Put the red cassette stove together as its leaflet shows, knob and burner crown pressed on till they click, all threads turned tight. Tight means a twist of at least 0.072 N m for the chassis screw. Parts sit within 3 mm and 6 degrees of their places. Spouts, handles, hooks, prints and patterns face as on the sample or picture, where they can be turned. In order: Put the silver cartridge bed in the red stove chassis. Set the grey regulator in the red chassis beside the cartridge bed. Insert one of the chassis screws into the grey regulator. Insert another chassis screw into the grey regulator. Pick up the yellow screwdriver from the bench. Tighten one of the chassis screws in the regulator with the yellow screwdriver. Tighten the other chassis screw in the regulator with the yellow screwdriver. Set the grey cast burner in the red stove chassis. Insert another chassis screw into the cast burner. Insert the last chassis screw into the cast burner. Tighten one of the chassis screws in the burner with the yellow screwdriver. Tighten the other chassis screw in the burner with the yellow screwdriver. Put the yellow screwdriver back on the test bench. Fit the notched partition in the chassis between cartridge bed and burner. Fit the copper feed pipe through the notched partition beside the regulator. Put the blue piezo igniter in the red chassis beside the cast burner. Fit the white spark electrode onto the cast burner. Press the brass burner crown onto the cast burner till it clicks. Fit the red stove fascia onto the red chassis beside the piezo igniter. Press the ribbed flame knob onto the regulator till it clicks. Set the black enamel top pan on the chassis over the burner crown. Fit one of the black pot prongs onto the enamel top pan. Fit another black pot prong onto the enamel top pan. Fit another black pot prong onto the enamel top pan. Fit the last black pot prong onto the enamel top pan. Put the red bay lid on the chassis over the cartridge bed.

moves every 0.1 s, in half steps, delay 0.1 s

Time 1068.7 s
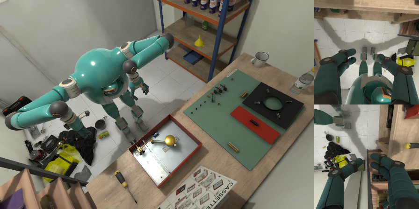C556 R377691340500600500565500424017t500482645i512517647m488516646e307655342 L449698402500600499424500435050t500534646i512467646m488467647e495650460

L500500500
hold
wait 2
B502501499
B505504498
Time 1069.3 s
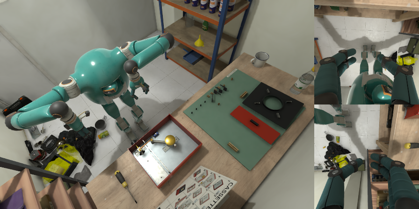C556 R377691340500600500565500424017t500482645i512517647m488516646e307655342 L449698402500600500424500435050t500534646i512467646m488467647e495650459

B510509495
B516514492
B522518490
B526522488
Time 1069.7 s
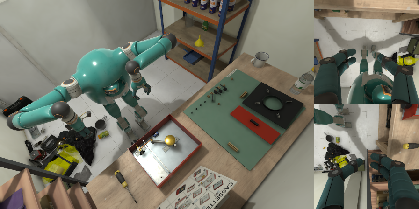C556 R381691339500600500563500423017t500482645i512517647m488516646e313655342 L454698399500600500423500437050t500534646i512467646m488467647e504650455

R501502497 B530525485
B534528483
B538531482
B540533481
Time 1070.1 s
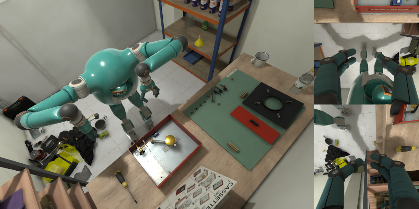C556 R393691335500600500560500420017t500482645i512517647m488516646e325655342 L469698392500600500420500440050t500534646i512467646m488467647e522650445

B542534480
B543535479
B544536479
B544537479
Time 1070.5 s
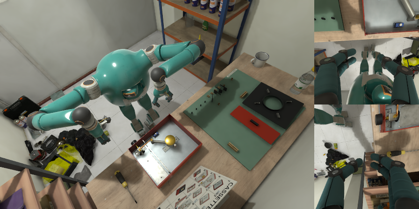C556 R409691329500600500554500416017t500482645i512517647m488516646e342655340 L488698381500600500416500445050t500534646i512467646m488467647e544650430

B544536479
B542534480
B540532481
B537530482
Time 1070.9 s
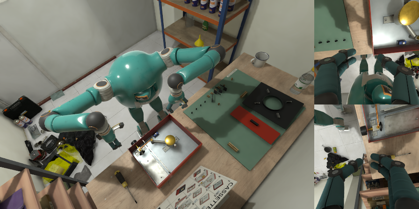C556 R425691322500600500549500413017t500482645i512517647m488516646e358655337 L507698369500600500413500451050t500534646i512467646m488467647e566650415

B533528484
B529525486
B525521488
B520516490
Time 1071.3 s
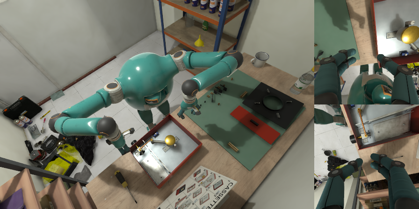C556 R435691317500600500545500411017t500482645i512517647m488516646e367655335 L519698360500600500411500455050t500534646i512467646m488467647e577650406

B515512493
B510508496
B504504498
hold
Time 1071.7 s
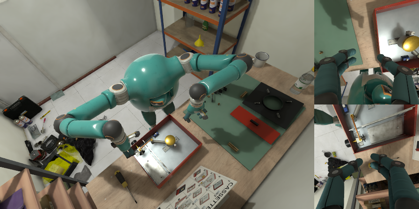C556 R441691313500600500543500410017t500482645i512517647m488516646e373655334 L526698354500600500410500457050t500534646i512467646m488467647e585650399

hold
hold
hold
hold
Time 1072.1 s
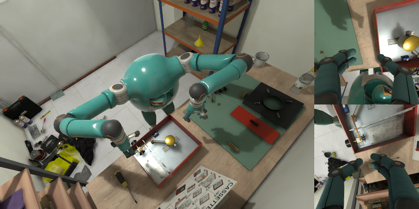C556 R440691314500600500543500410017t500482645i512517647m488516646e373655334 L525698355500600500410500457050t500534646i512467646m488467647e585650399

hold
hold
L509502503t500507500i500493501m500494500
L523504507500498500500t500515500i500485501m500485500
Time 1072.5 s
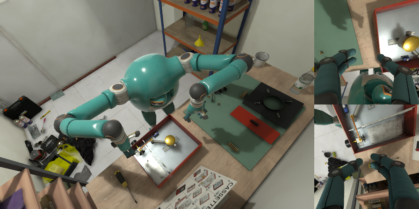C556 R440691313500600500543500410017t500482645i512517647m488516646e373655334 L526698355500600500410500457052t500535646i512466647m488466647e586651399

L549508514500496500500t500522500i500478500m500478500
L569512519500496500500t500525499i500474499m500474499
L584516525500494500500t500527499i500473499m500474499
L593518527500494500500t500517500m500482499
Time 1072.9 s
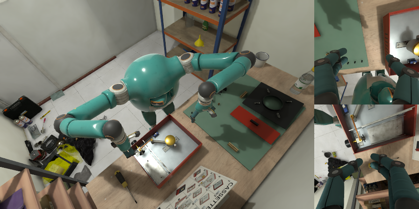C556 R440691313500600500543500410017t500482645i512517647m488516646e373655334 L540701359500600499411500453110t500564646i512437647m488437647e594654410

L595518526500494500500i500489499m500489499e539516580
L595518528500494500500t500504500e530512579
L595518528502494499500m500498500e525512576
L595518528502494499500
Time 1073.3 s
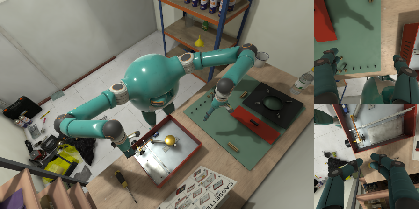C556 R440691313500600500543500410017t500482645i512517647m488516646e373655334 L561705365500600500414500449126t500574646i512426646m488426646e601657428

L595518526500494500500
L595518526500494500500
L595516526499492498500
L595516528499492498500
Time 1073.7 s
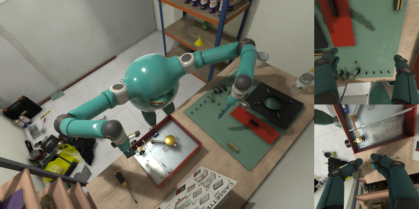C556 R440691313500600500543500410017t500482645i512517647m488516646e373655334 L583709371500600500416500445126t500575646i512426646m488426646e604660442

L595518528500494500500
L595518528500494500500
L595518526499494498500
L595518526499494498500
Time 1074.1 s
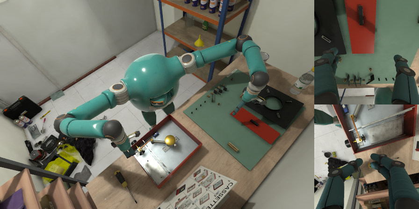C556 R440691313500600500543500410017t500482645i512517647m488516646e373655334 L604713377500600499419499441126t500575646i512426646m488426646e604662452

L595518528502492499500
L595518528502492499500
L595518526499494498500
L595518528499494498500
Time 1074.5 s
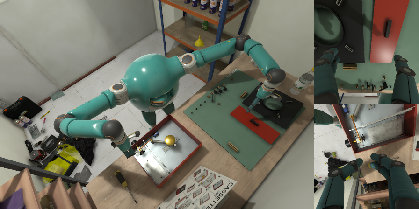C556 R440691313500600500543500410017t500482645i512517647m488516646e373655334 L622716382499600500422500437126t500575646i512426646m488426646e604663454

L595516528499494498500
L595516526499494498500e503504484
L587516522500494500500e503502476
L574514520500494500500
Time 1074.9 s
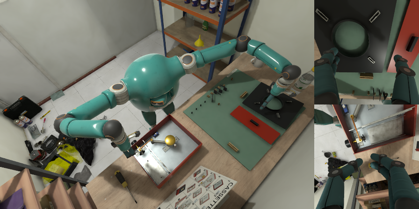C556 R440691313500600500543500410017t500482645i512517647m488516646e373655334 L645721389499600500425499433126t500575646i512426646m488426646e604665451

L553510514
L532506508
L514502504
hold
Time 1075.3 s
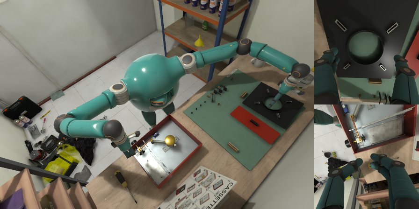C556 R440691313500600500543500410017t500482645i512517647m488516646e373655334 L653722391499600500426499432126t500575646i512426646m488426646e605666448

L500500500
hold
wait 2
L500512500499498498500
L500526500
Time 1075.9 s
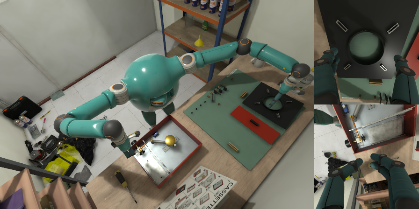C556 R440691313500600500543500410017t500482645i512517647m488516646e373655334 L654722391500600500427500432126t500575646i512426646m488426646e605666448

L501538502499500498500
L500540500
L500530500
L500518500
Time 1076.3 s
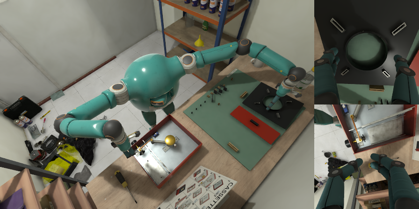C556 R440691313500600500543500410017t500482645i512517647m488516646e373655334 L654729391501600500427500432126t500575646i512426646m488426646e605668449

hold
hold
L499500498
hold
Lt500496500i500505500m500505500
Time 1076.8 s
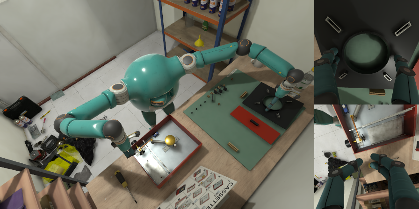C556 R440691313500600500543500410017t500482645i512517647m488516646e373655334 L654732391501600499427500432126t500575646i512426646m488426646e605668449

Lt500495500i500506500m500506500
Li500506500m500505500
Lt500496500i500505500m500505500
Lt500496500i500506500m500505500
Li500505500m500505500
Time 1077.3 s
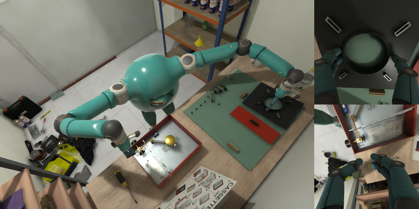C556 R440691313500600500543500410017t500482645i512517647m488516646e373655334 L654732391501600499427500432115t500568646i512436647m488435647e605668449

Lt500497500i500505500m500505500
Lt500497500i500500501m500505500
Lt500493502i500507501m500506501
Lt500473503i500521502m500519502
Lt500456500i500535500m500534501
Lt500451497i500537499m500537500
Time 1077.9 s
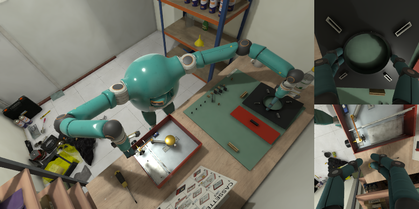C556 R440691313500600500543500410017t500482645i512517647m488516646e373655334 L654732391501600499427500432108t500564646i512440647m488439647e605668449

Lt500450496i500540498m500539499
hold
Lm500540499
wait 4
L501500502
hold
hold
hold
R498500501500508500500 L500498500
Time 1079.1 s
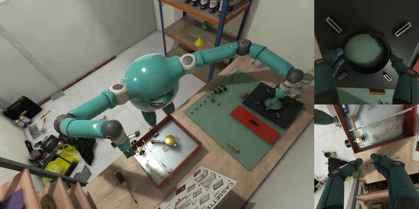C556 R440691313500600500543500410017t500482645i512517647m488516646e373655334 L654732391501600499427500432107t500564646i512440647m488439647e605668449

R497500499499518503500 L500494500
R496500499499532503500 L500488500
R491500499499546503500 L500482500
R489500499499558504500 L500476500
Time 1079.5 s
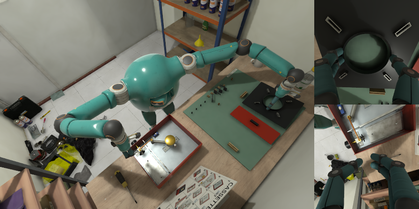C556 R439691313499600500526500403017t500482645i512517647m488516646e373655334 L654730392501600499427500432107t500564646i512440647m488439647e605668449

R489502497500564506500 L498472501
R489502497500564506500 L491476497
R489500497500564506500 L480480492
R489500497502564506500 L457478485
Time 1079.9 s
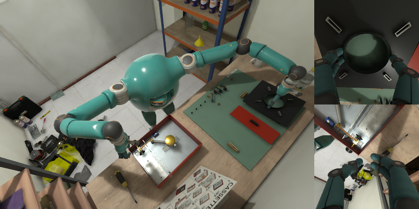C556 R437691313495600501485500401017t500482645i512517647m488516646e373655334 L653726391501600499427500432107t500564646i512440647m488439647e605667450

R489502497501564504500e499494504 L431474476
R489502497501566504500e497494505 L412472470
R489500497501566504500e497498503 L403472466
R489502497504564505500e495500504 L400474465
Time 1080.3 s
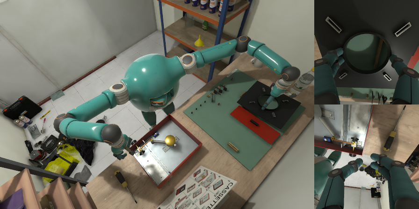C556 R435691312493600507435501424017t500482645i512517647m488516646e373654334 L637720386502600499427501432107t500564646i512440647m488439647e604664454

R487502498506564504500 L400478465501502502500
R487500498505564503500 L400478465
R487500498503564501500 L398476464
R487502498504566501500 L398480464
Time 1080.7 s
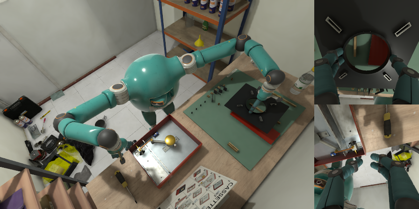C556 R432691312496599514407501464017t500482645i512517647m488516646e371655336 L615715378501600500426501432107t500564646i512440647m488439647e604663451

R488502495504566501500 L400480463e500488466
R488502495504564501500 L402482465
R487500498504564501500 L400482465501502502500
R485502499506564498500 L400486465
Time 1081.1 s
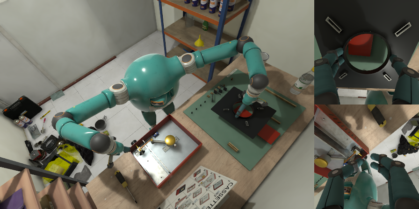C556 R430692311502598518400501507017t500482645i512517647m488516646e368655338 L595712371501600499426500432107t500564646i512440647m488439647e604661445

R487500498505564496500 L400486465
R487500498503566497500 L398486466
R487500498503566497500 L400486465e484484432
R487502500503564497500 L400488463
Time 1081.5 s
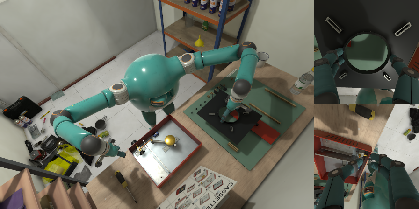C556 R427692311514597517419501559017t500482645i512517647m488516646e362657344 L570709362501600500426500433107t500564646i512440647m488439647e601659427

R487502500503564497500 L400490463500502500500
R487500500503560495500 L400492465
R489500499501552496500 L400494465
R492500501501538497500 L400494465e453486421
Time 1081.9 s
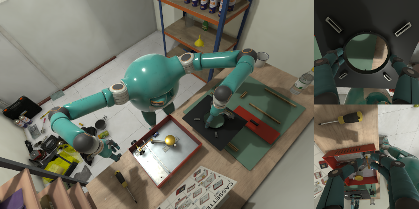C556 R425692311523597512450501587017t500482645i512517647m488516646e357658348 L551707355501600500425501434107t500564646i512440647m488439647e597658413

R496500499501524497500 L402494465e449482426
L400498465
R500500500500502500500 L400498465499502503500
R500502500 L402500465
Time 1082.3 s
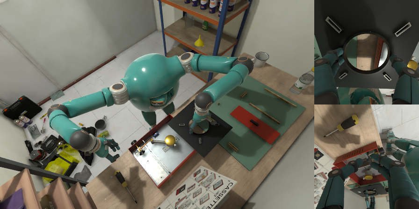C556 R424692311527596508469501595017t500482645i512517647m488516646e355659352 L526706347501600500425501434107t500564646i512440647m488439647e581655392

L400500463
L398502466
L401502467e418492449
L414510469e423494458
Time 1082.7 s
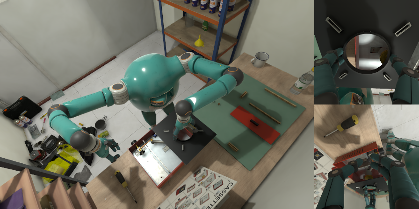C556 R424692311527596508468501595017t500482645i512517647m488516646e355659351 L504707339500600500425500434107t500564646i512440647m488439647e564654378

L429516475
L453516484498502501500
L477518493
L492510496
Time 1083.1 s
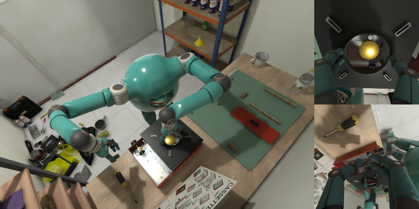C556 R424692311527596508468501595017t500482645i512517647m488516646e355659351 L490711334500600500424500435107t500564646i512440647m488439647e554655373

hold
hold
hold
hold
hold
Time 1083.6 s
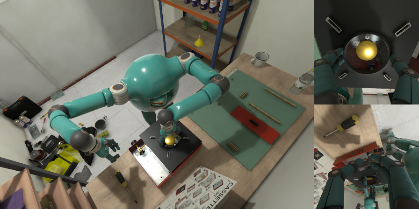C556 R424692311527596508468501595017t500482645i512517647m488516646e355659351 L490711334500600499424500435107t500564646i512440647m488439647e554655372

hold
L502504499
L503508497
L503512497500498500500
L503510497
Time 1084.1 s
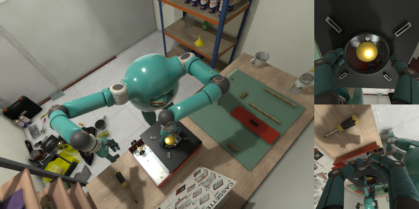C556 R424692311527596508468501595017t500482645i512517647m488516646e355659351 L490713333500600500425500434107t500564646i512440647m488439647e554656372

L502506499
hold
hold
L500498500
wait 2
L500502500
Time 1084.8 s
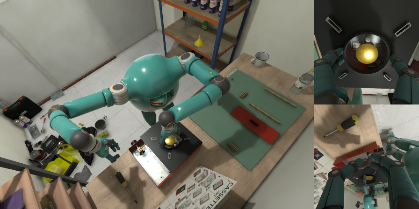C556 R424692311527596508468501595017t500482645i512517647m488516646e355659351 L490714333500600499425500434107t500564646i512440647m488439647e554657372

L499506498
L500508500
L500510500
L500510500
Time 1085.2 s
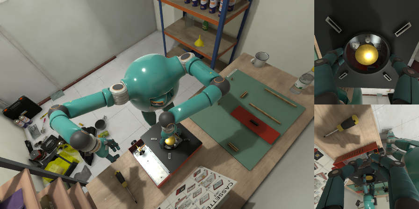C556 R424692311527596508468501595017t500482645i512517647m488516646e355659351 L490716333500600499425500434107t500564646i512440647m488439647e554658372

L500508500
L500504500
hold
L500502500500500500500
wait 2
L500504500t500475502i500521502m500521502
Lt500499500i500500501m500500501
Lt500501500i500499500m500499500
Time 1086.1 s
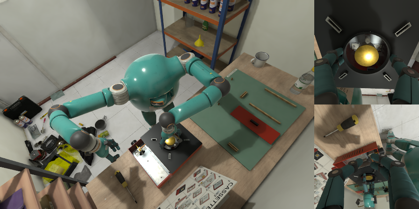C556 R424692311527596508468501595017t500482645i512517647m488516646e355659351 L490717333500600499425499434108t500565646i512439647m488439647e555658372

Lt500502500i500498500m500497500
Lt500503500i500497500m500497500
Lt500507500i500492500m500493500
Li500491500
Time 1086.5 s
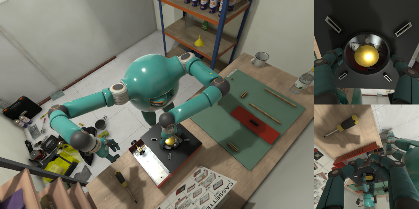C556 R424692311527596508468501595017t500482645i512517647m488516646e355659351 L490718333500600499425499434116t500568646i512436647m488435647e554659372

Lt500502500i500493500
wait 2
Lt500499500i500501500
Lt500498500m500501500
L500494500t500493502i500505502m500505502
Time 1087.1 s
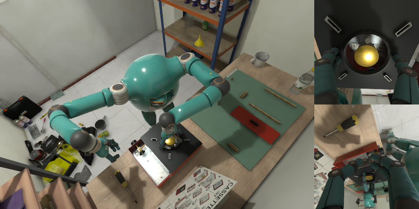C556 R424692311527596508468501595017t500482645i512517647m488516646e355659351 L490718333500600499425499434126t500572646i512427647m488430647e555659372

L500482500t500488503i500508503m500509503
L500466500t500502500i500502500m500499500
L500450500t500506498
L500454500i500497498m500495498
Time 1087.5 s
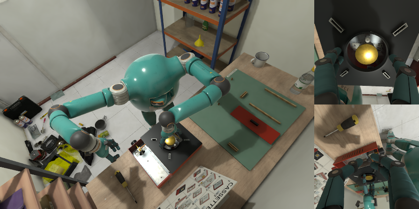C556 R424692311527596508468501595017t500482645i512517647m488516646e355659351 L490714333500600499425499434114t500565648i512433649m488435649e554657372

L500476500t500502499
hold
hold
hold
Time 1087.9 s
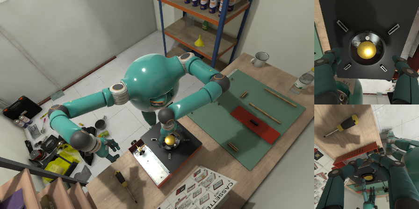C556 R424692311527596508468501595017t500482645i512517647m488516646e355659351 L490708333500600499425499434124t500571646i512430647m488430647e554654373

B500496501
B500490504
B500483506
B500476508
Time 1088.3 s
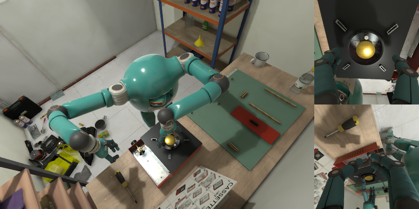C556 R422692309526596508467501595017t500482645i512517647m488516646e352659349 L488708332500600499425499433124t500571646i512430647m488430647e551654372

B500471510
B501469511
B501468511
B501467511
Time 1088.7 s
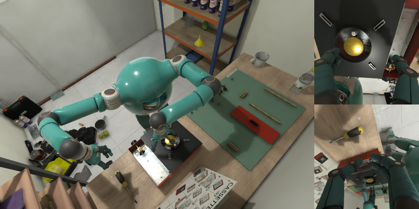C556 R414692302526596509465501594017t500482645i512517647m488516646e346659342 L480708327500600499427499431124t500571646i512430647m488430647e544654370

B500469511
B500473510
B500479507
B500485505
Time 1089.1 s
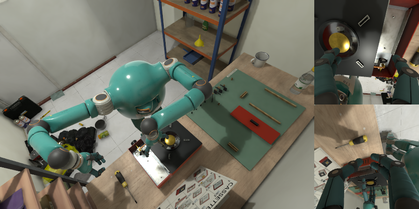C556 R407692295526596510462501592017t500482645i512517647m488516646e337659332 L472708321500600499429499429124t500571646i512430647m488430647e533654366

B500492503
hold
hold
L511500507t500496500i500503500m500503500 B500500500
